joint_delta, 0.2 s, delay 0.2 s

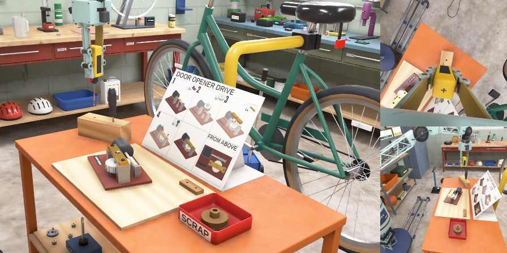R joints -38 60 39 0 82 102, 860 646 1106, -1 -1 -100, 90 44 -2, 41. Torso joints 159. Camera 167 -768 1474, 59 73 -35, 79 -62 4

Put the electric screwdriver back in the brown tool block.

R496519491503482503491
